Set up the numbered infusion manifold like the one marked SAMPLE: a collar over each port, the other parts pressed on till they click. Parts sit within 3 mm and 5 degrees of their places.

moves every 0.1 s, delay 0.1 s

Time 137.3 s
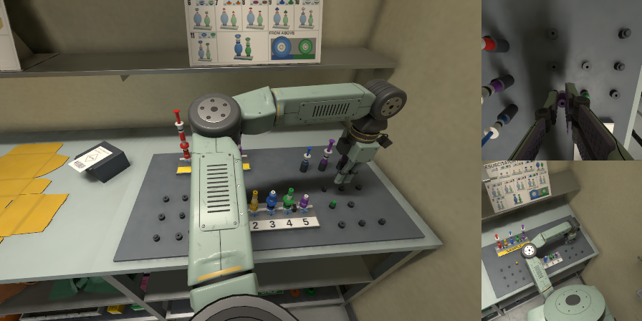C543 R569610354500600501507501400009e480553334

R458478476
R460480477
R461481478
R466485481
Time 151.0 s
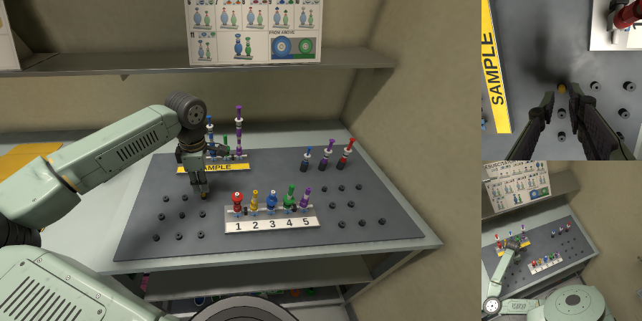C543 R467618352500600500507500400021e413566280

R500503500
hold
hold
R500508501
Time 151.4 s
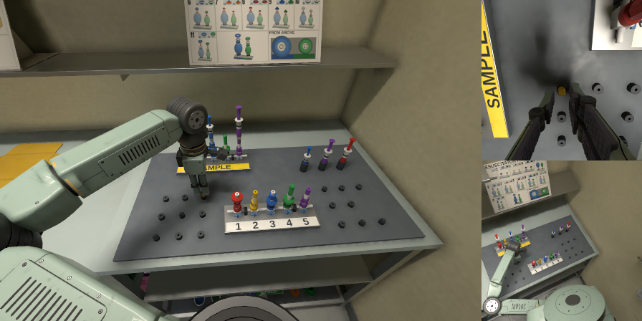C543 R467619352500600500507500400021e413566280

R500515501500500500497
R501515500
R500510500
R500505500
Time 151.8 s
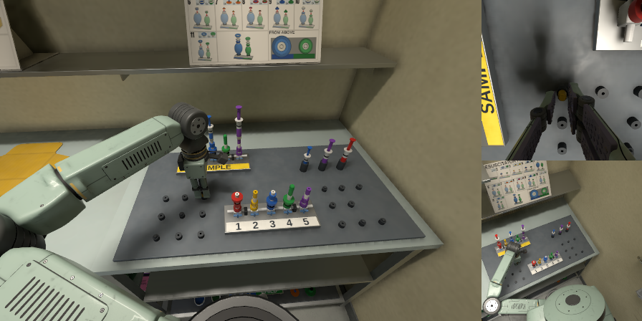C543 R467625353500600500507500400018e413569280

hold
hold
R500500500500500500482
hold
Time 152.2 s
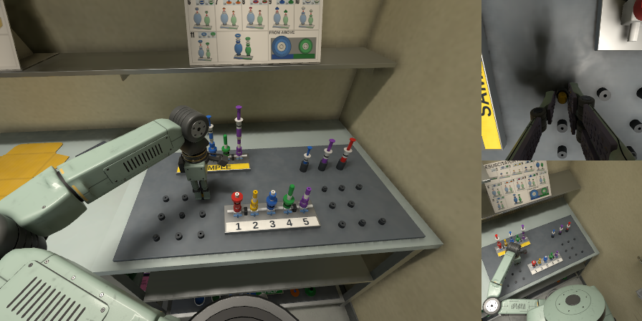C543 R467625353500600500507500400015e413569280

hold
hold
hold
hold
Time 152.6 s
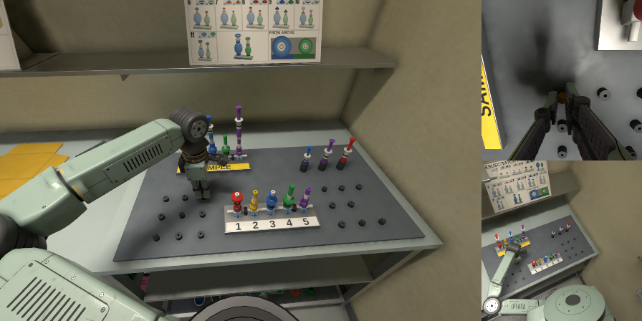C543 R467625353500600500507500400010e413569280

hold
hold
R500498500
R500490500
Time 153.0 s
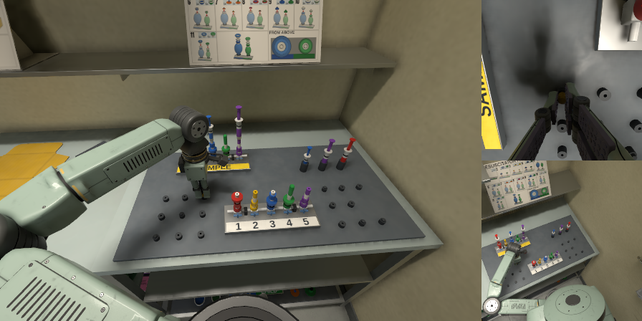C543 R467625353500600500507500400009e413569280

R501480500
R506470497
R514463494
R525463490
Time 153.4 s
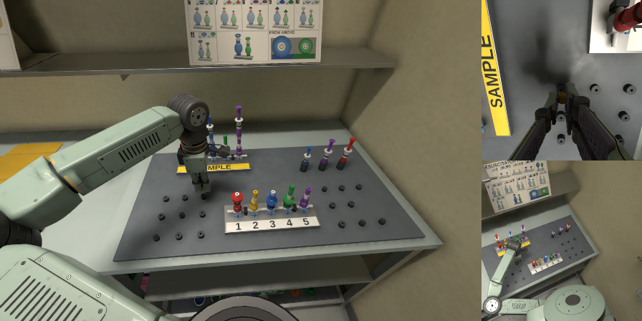C543 R471611351500600501507501400009e414563281

R535466486499500500500
R541472483
R543476482
R544478481
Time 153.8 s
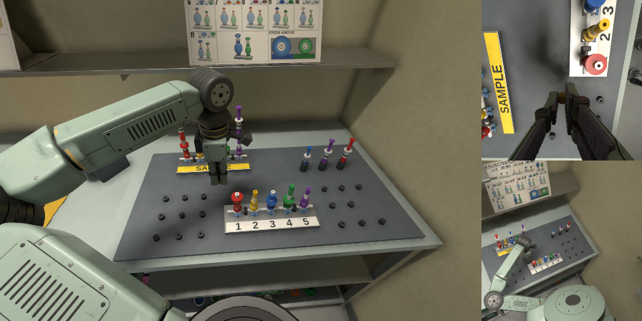C543 R486600344499600500507500400009e419553286

R543479482
R538483484
R531488487
R521496491
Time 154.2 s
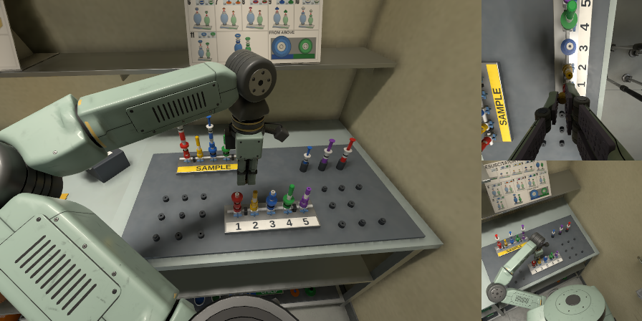C543 R503592337500600500507500400009e426546292

R512501495
R505503499
R502503500
R500502500
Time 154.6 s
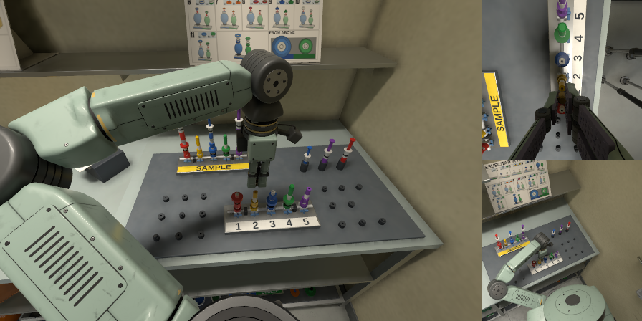C543 R506593336500600500507500400009e427545294

hold
hold
hold
R500506500
R500511500
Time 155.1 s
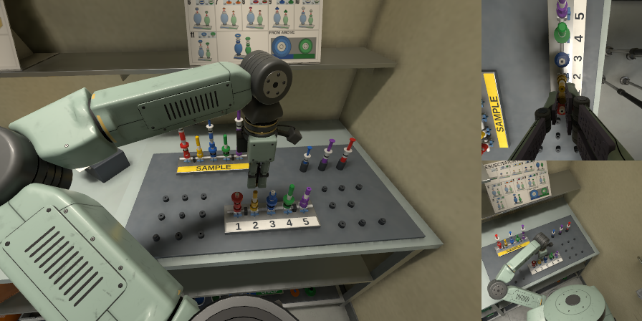C543 R506594336500600500507500400009e427545294

R500511500
R501508500
R501506500
R500505500
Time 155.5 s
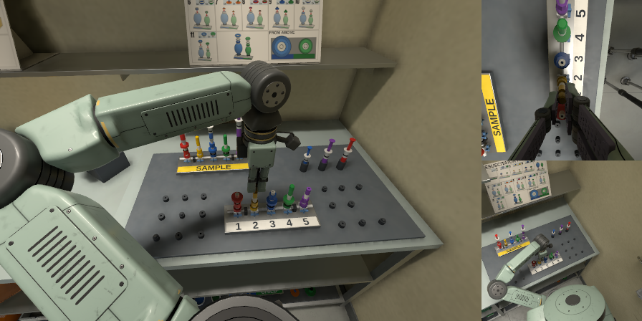C543 R506598336500600500507500400009e427547295

R499506500
R500506500
R500504500
hold
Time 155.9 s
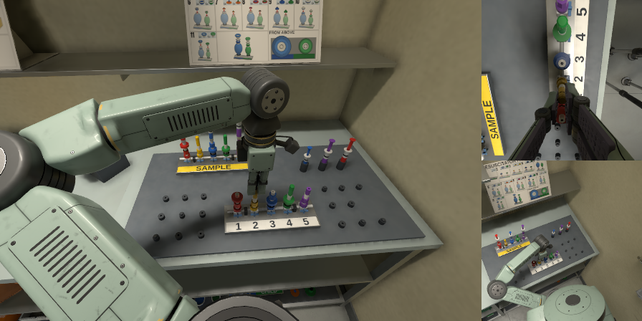C543 R506600336500600500507500400009e426548295

hold
R500508500
R500514500
R500514500
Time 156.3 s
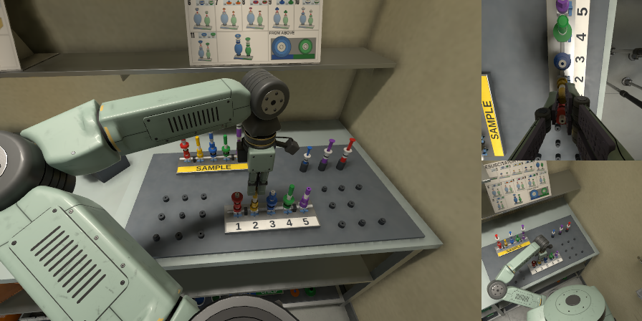C543 R506601336500600501507501400009e426548296

R500513500
R500506500
R500500500
R500498500
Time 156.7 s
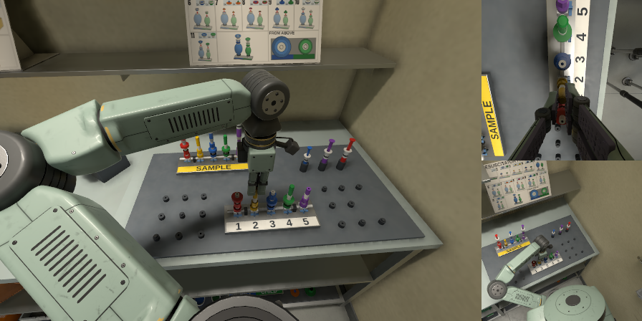C543 R506600336500600500507500400009e426548295

hold
hold
R500500500
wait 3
R500500500500500500512
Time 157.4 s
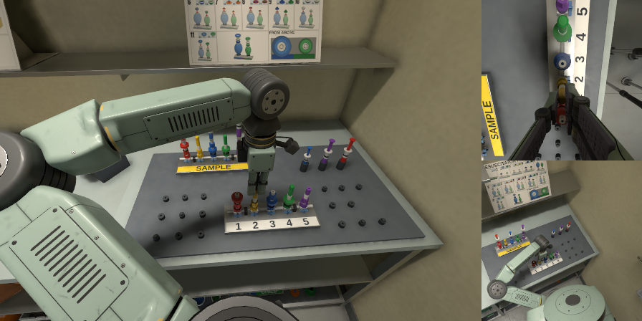C543 R506600336500600500507500400009e426548295

hold
hold
hold
R500496500
